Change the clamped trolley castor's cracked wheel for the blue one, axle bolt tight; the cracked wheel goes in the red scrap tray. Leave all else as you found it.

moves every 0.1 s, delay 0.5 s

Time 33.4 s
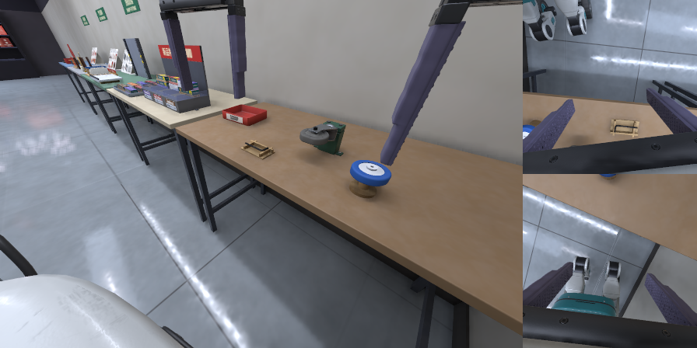C536 R552526285500600500588500453128e586473220 L475521349500600500412500547128e427480299 E529536

hold
R500498500 L500498500
R500494500e500494500 L500494500e500494500
R500489500e500488500 L500489500e500488500
R500484500e500483500 L500484500e499483500
R500479500e500480500 L500479500e501480500
R500474500e499479501 L500474500e502478500
R500475500e499479501 L500475500e502478500
R500479500e500479500 L500479500e500479500
R500479500e500479500 L500480500e500479500
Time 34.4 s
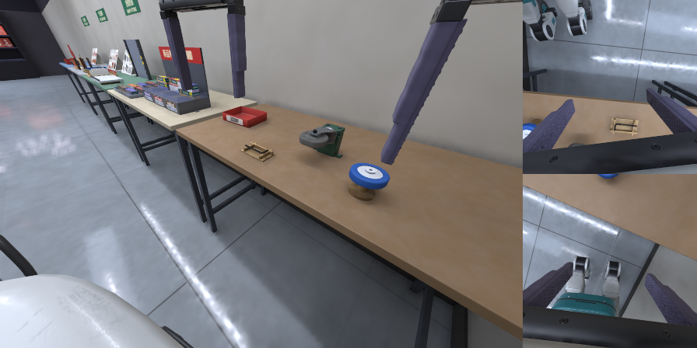C536 R552526285500600500588500453128e586474220 L475520349500600500412500547128e427481299 E529536

R500479500e500479500 L500479500e500479500
R500479500e500479500 L500478500e500479500
R500479500e500479500 L500479500e500479500
R500481500e500479500 L500481500e499480500
R500481500e500480500 L500481500e500480500
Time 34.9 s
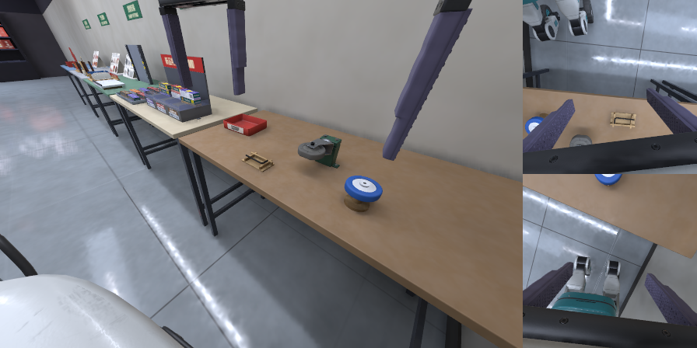C536 R552524286500600500588500453128e585474220 L475519349500600500412500547128e428481298 E529536

R500480500e500480500 L500480500e500480500
R500480500e500480500 L500480500e500480500
R500481500e500480500 L500481500e500480500
R500481500e500480500 L500481500e500480500
R500480500e500480500 L500480500e500480500
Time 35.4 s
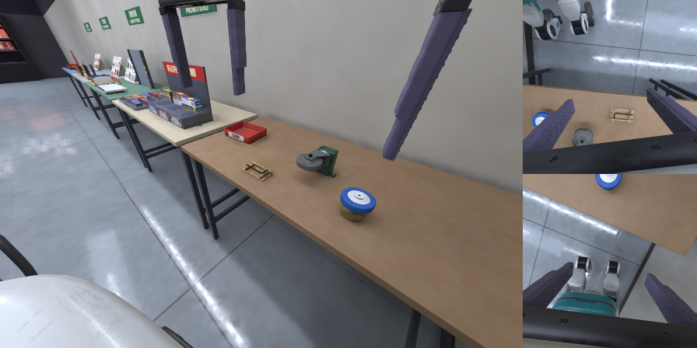C536 R552524286500600500588500453128e585474220 L475519349500600500412500547128e427481299 E529536

R500480500e500480500 L500480500e500480500
R500481500e500480500 L500481500e499480500
R500484500e501480500 L500484500e498481500
R500489500e502484499 L500489500e497485501
R500495500e501492500 L500495500e498492501
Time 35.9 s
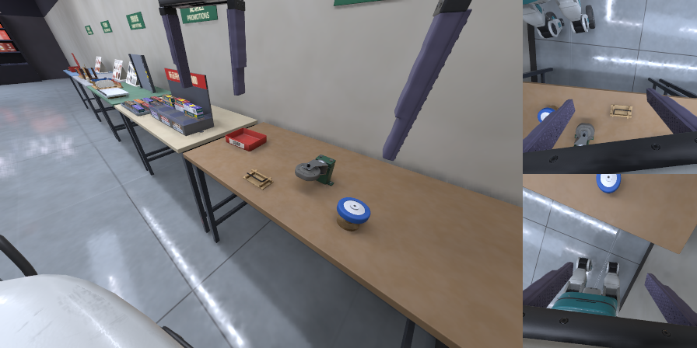C536 R552524286500600500588500453128e585474220 L475519349500600500412500547128e428481298 E529536

hold
hold
hold
hold
hold
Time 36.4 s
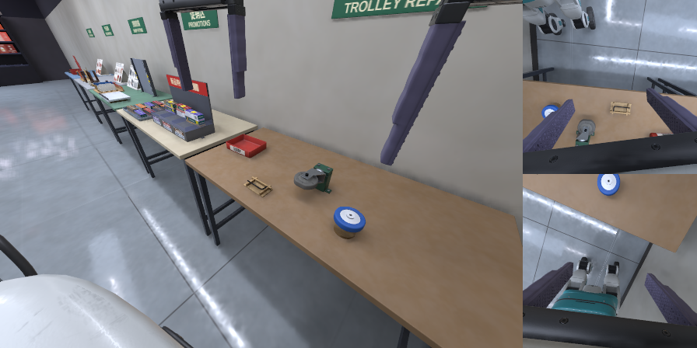C536 R552526286500600500588500453128e586473220 L475521349500600500412500547128e427481299 E529536

B500500504
B500500512
B500500523
B500500534
L498500500 B500500544
R499499501 B500500552
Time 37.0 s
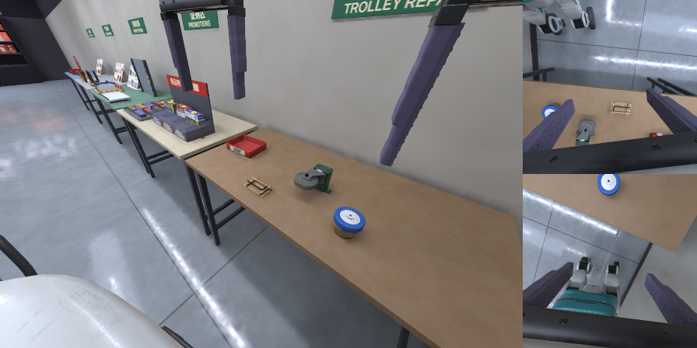C536 R552526285500600500588500453128e586473220 L475521349500600500412500547128e427480299 E529536

B500500560
R499500500 B500500567
B500500572
L499499500 B500500575
B500500577
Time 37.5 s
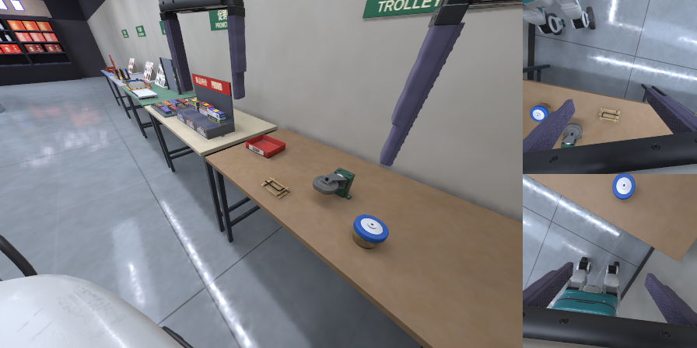C536 R552526286500600500588500453128e586473218 L475521349500600500412500547128e428480300 E529536

B500500577
B500500575
B500500573
B500500569
B500500562
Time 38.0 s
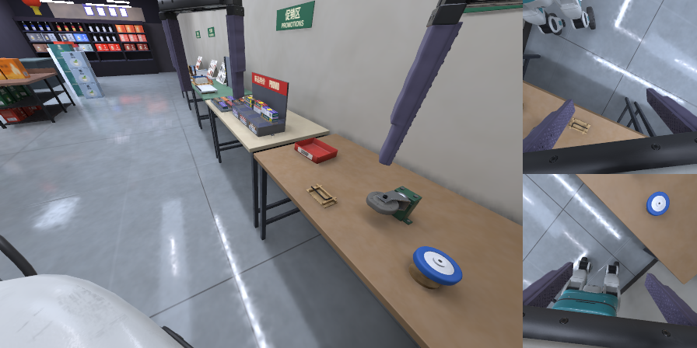C536 R552526286500600500588500453128e586473217 L475521349500600500412500547128e429480300 E529536

B500500555
B500500547
L501500500 B500500537
B500500527
L502500500 B500500517
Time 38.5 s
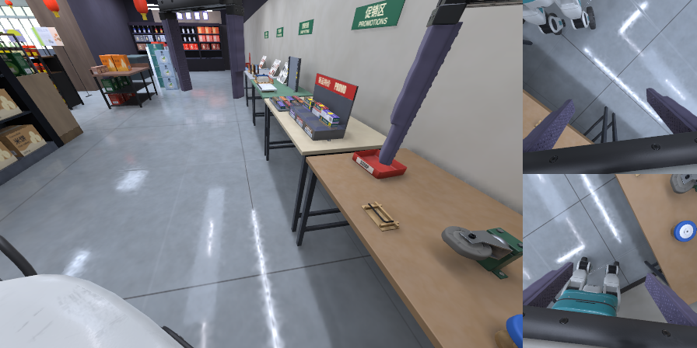C536 R552526286500600500588500453128e586473218 L475520349500600500412500547128e428480300 E529536

R502500499 B501500506
B506500500
R501500500 L501500500 B516500499
B528500500
B539500501
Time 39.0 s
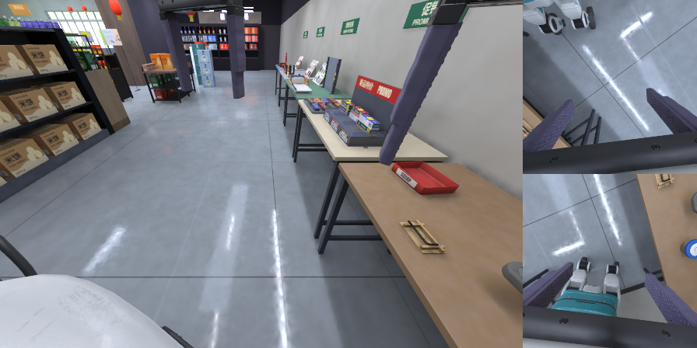C536 R552526286500600500588500453128e586473219 L475521349500600500412500547128e427480299 E529536

B548500501
B554500500
B559500500
B563500500
B565500500
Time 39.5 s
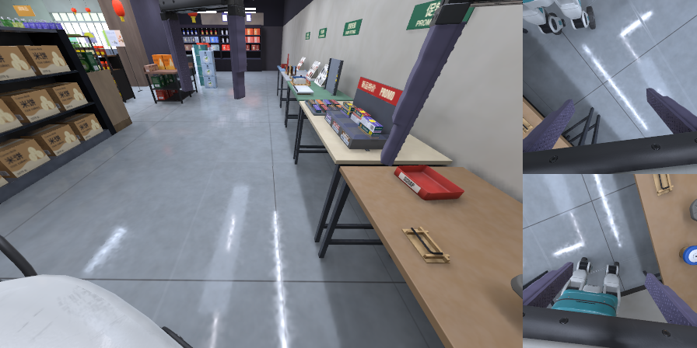C536 R552526286500600501588500453128e585473218 L475520349500600500412500547128e426480297 E529536

B564500500
B562500501
B557500501
B551500500
B544500500
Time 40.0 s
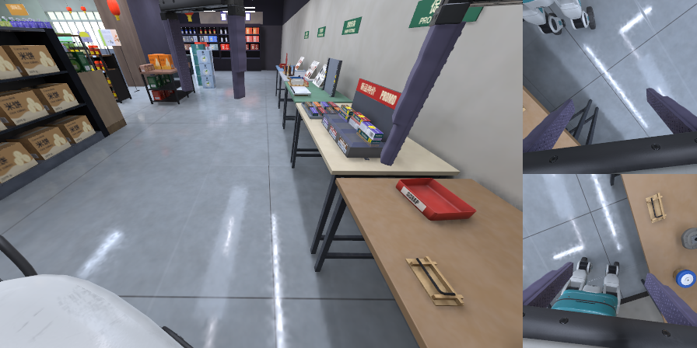C536 R552526285500600500588500453128e584473216 L475521349500600500412500547128e425480295 E529536

B535500500
B525500500
B514500500
B505500499
B500500493
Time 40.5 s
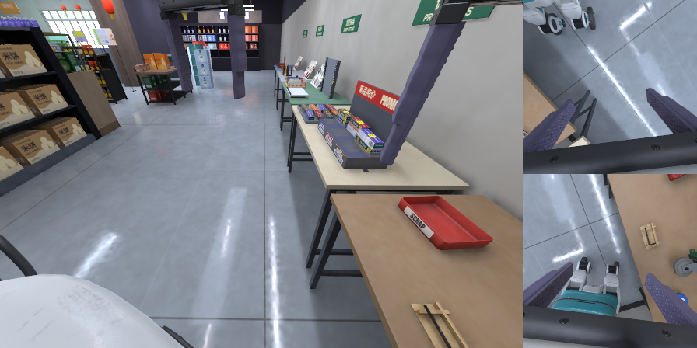C536 R552526285500600500588500453128e585473217 L475521349500600500412500547128e425480296 E529536

B499500483
B500500473
L502500501 B500500464
R501500500 L502500500 B500500455
L501500499 B501500447
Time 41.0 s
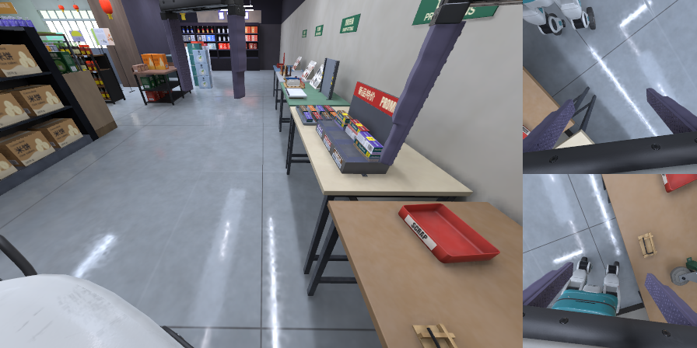C536 R552526285500600500588500453128e586473220 L475521349500600500412500547128e427480298 E529536

B501500440
B500500435
L501500500 B500500430
R500500499 B500500426
R501500499 B500500423
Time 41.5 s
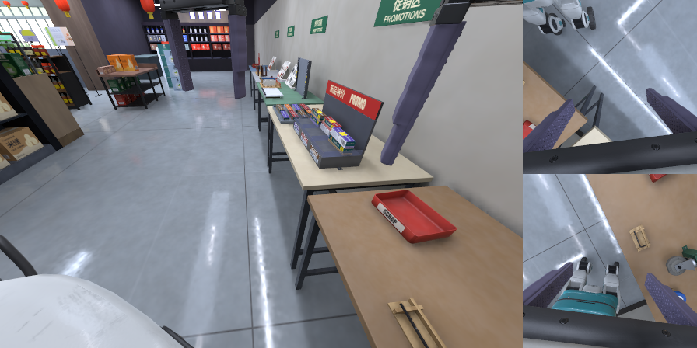C536 R552526285500600500588500453128e586473222 L476521349500600500412500547128e425480297 E529536

B500500421
L500500500 B500500421
B500500422
B500500425
B500500429
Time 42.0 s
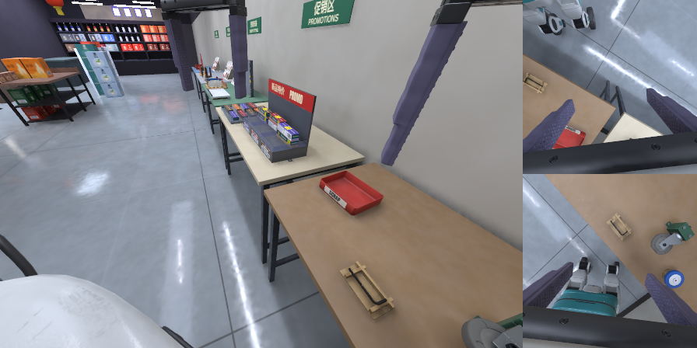C536 R552526285500600500588500453128e586473222 L476521349500600500412500547128e425480297 E529536

B500500433
B500500439
B500500446
R499500500 L499500500 B500500453
B500500462
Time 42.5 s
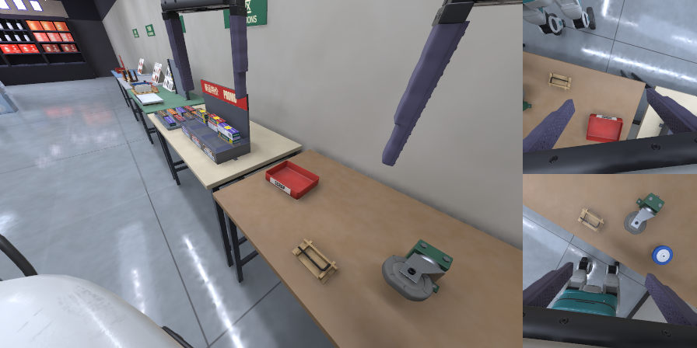C536 R553526285500600500588500453128e586473222 L476521349500600500412500547128e425480297 E529536

L499500500 B500500471
R499500501 L499500500 B500500480
L499500500 B500500490
L498500500
hold
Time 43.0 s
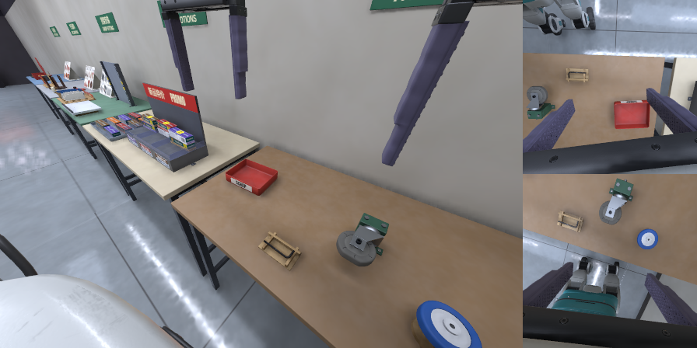C536 R552526285500600500588500453128e586473221 L476521349500600500412500547128e426480298 E529536

hold
R500500500 L501500500
hold
hold
hold
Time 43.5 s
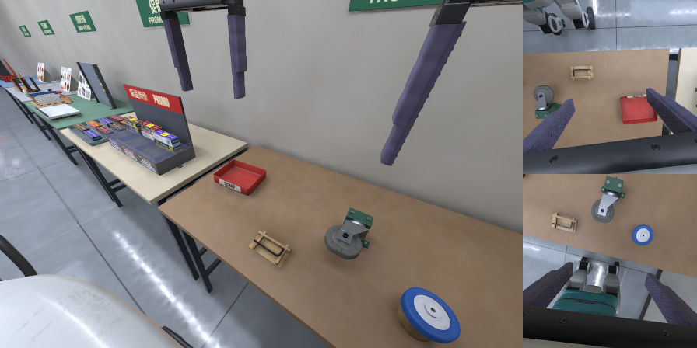C536 R552526285500600500588500453128e586473220 L475520349500600500412500547128e427480299 E529536

E497501
E479507
E450517
E420527
E405532
E411529
E437521
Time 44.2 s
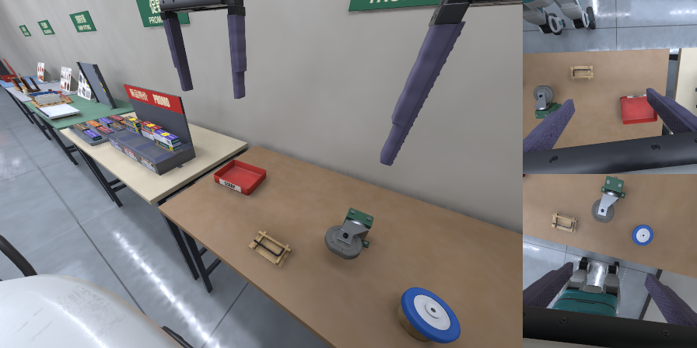C536 R552526286500600500588500453128e586473220 L475520349500600500412500547128e426480298 E529536

hold
hold
hold
hold
hold
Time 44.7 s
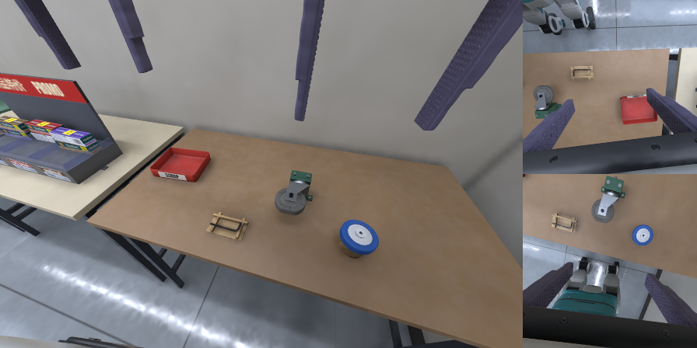C543 R527523301500600500599500490128e583470253 L432518331500600500401500510128e406478266 E507544

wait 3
L500499499
L499499498501501500500
L499498496502501499500
L499498494502501499500
L499497493503502499500
L499496492503503499500
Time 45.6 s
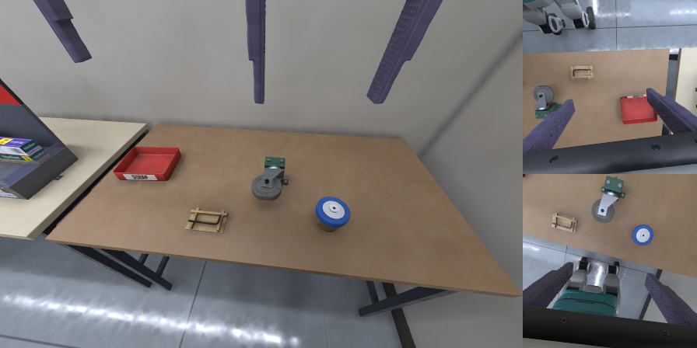C546 R518522304500600500600500502128e580470263 L420517323500600500400500499128e402477255 E500546

L499496491504503499500
L499496489505503499500
L500495487505504498500
L501495486506505498500e484508484
L501495485507506499500e482510483
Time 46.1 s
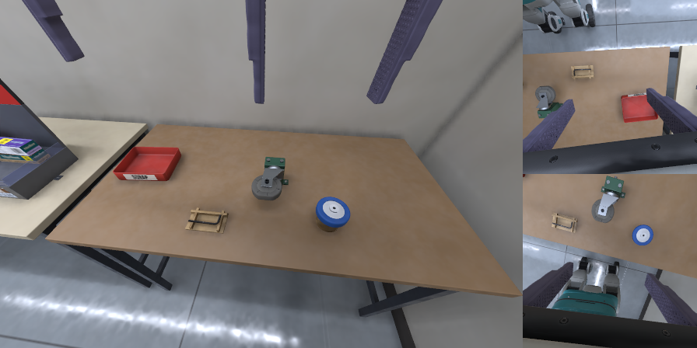C546 R518522304500600500600500502128e580470263 L420516320501600504400501501128e399477251 E500546

L501495484508506499500
L503495483509506498500
L503496483510507498500
L503496484512507499500
L502495486514505499500
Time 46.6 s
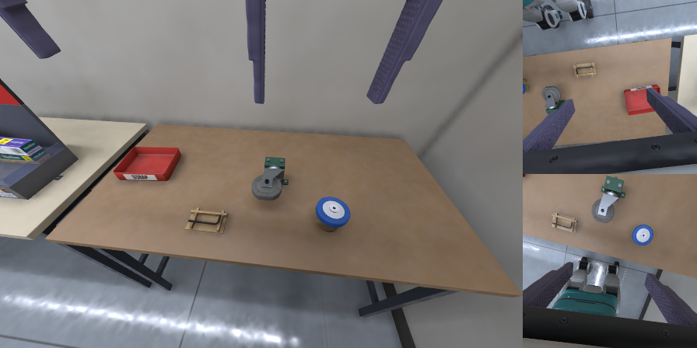C546 R518522304500600500600500502128e580470263 L420513314504599513400503509128e392479242 E500546

L500494491517503498500
L497492499520500496500
L493489509523497494500e481535483
L488484519525493492500e483536486
L484476528527490489500e485538492
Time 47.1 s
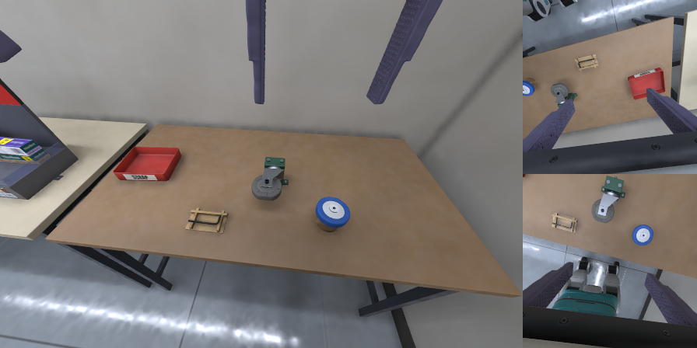C546 R518523304500600500600500502128e580470263 L421511305509594532402502522128e381488230 E500546

L480469535529489486500e487539498
L477463537530490485500e489539503
L478458536531492486500e491539509
L482456532531494489500e493537514
L487456528530496493500e496531516
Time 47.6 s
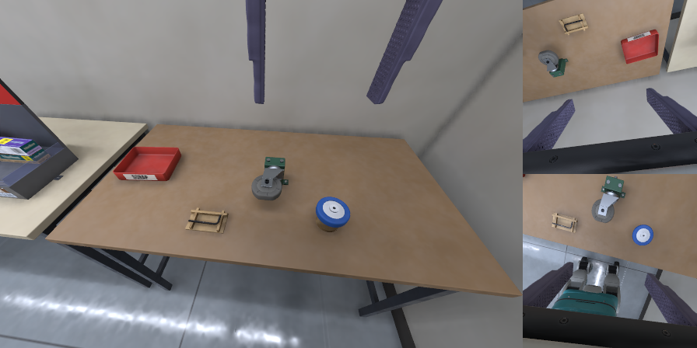C546 R518522304500600500600500502128e580470263 L418505307514573567402501519128e371506220 E500546

L492457522529497499500e498526516
Re501500500 L497460517528498505500e500523518
L504462512528499512500e501520518
L512466508527498518500e500516518
L517474505526496523500e502514515
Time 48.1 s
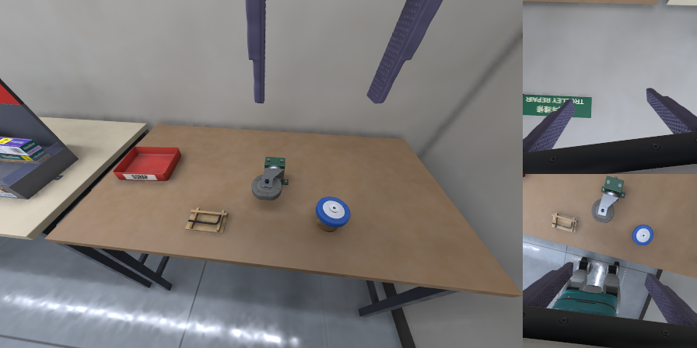C546 R518522304500600500600500502128e580470263 L407484326512520597402519508128e365526223 E500546

L525479500525496528500
L533488498524496531500e502510511
L540495496524495533500e502508511
L546505494523495535500
L553514492522497537500
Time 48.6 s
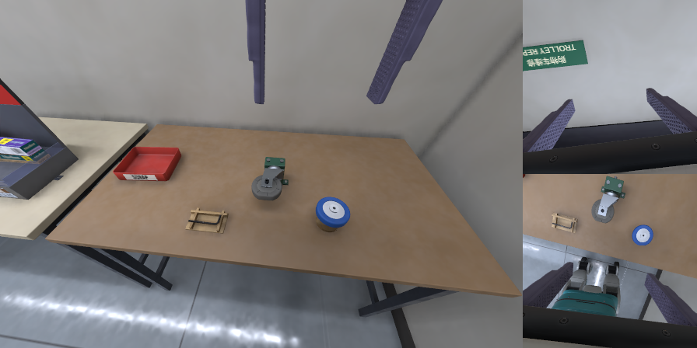C546 R518522304500600500600500502128e580470263 L407463334512470595401499512128e365537231 E500546

L557524490522498538500
L559534488522499538500
L560546488521500538500
L559555487520502538500e502505507
L555564487519504538500
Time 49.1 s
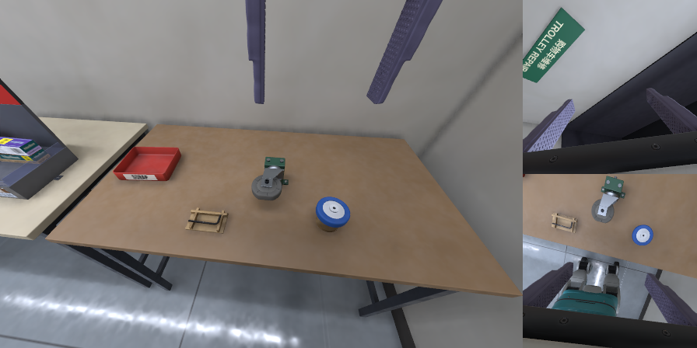C546 R518522304500600500600500502128e580470263 L427458333533444576420441490128e366542237 E500546

L550573487519504539500
L543578486519505538500
L535582487518507538500e503505508
L527585488517508538500e503506509
L518587489516508537500
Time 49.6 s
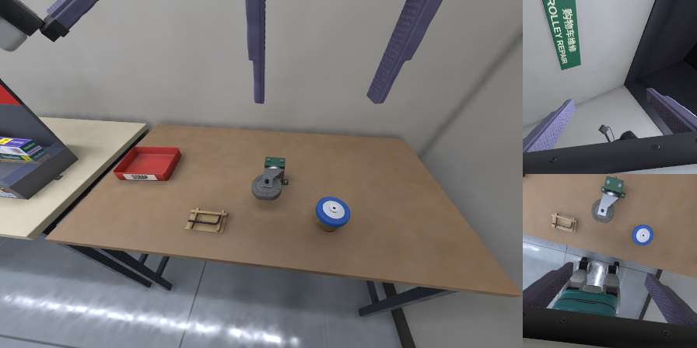C546 R518522304500600500600500502128e580470263 L460479327571455555478412457128e367545242 E500546

L509585489515509535500
L501583491514509534500
L493579493513510534500
L487572494512510533500
L483566495511510531500
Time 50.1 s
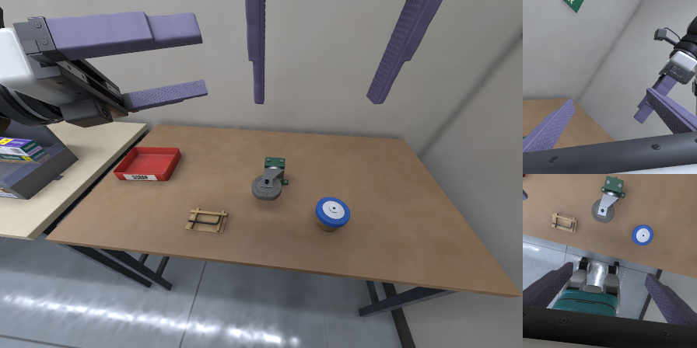C546 R518523304500600500600500502128e580470263 L482523320593501537530437428128e369549246 E500546

L480559497511510530500
L477551499510509528500
L476543500509508526500
L477536502509508524500
L478528504509507523500
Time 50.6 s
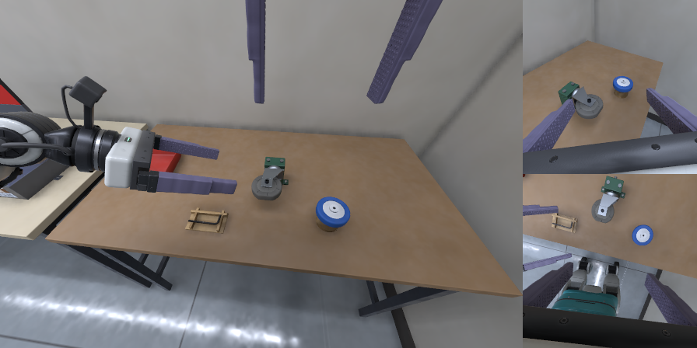C546 R518522304500600500600500502128e580470263 L482567315581551528541484410128e370550250 E500546

L479521506509506521500
L481516507508505519500e505499511
L483512507507504517500
L485507507507504515500
L486504507507503514500
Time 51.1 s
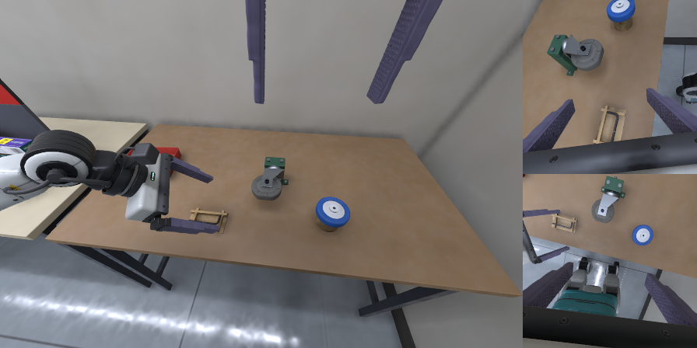C546 R518522304500600500600500502128e580470263 L470594315552581529523519405128e373553255 E500546

L488502507507503512500
L490500507506502510500
L492499507505501509500
L494498506504501507500
L495498504503501505500
